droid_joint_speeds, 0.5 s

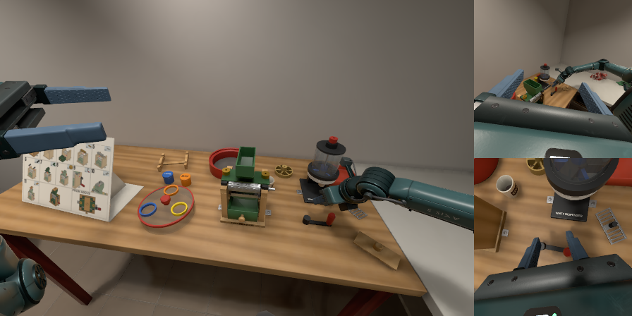R joints 80 52 -95 98 -119 49 36, 577 -221 984, 53 19 -83, 34 -94 1, 50. L joints 32 37 36 137 -74 87 -4, 328 232 1353, 55 -83 -7, -83 -54 -12, 110. Torso joints 487. Base. Camera 117 12 1435, 82 11 -56, 14 -99 0

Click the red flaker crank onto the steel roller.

[-0.05, -0.42, 0.09, 0.03, -0.53, 0.91, 1.48, 0.54, 0.00, 0.00, 0.00, 0.00, 0.00, 0.00, 0.00, 0.00, 0.000, 0.000, 0.000, 0.000]
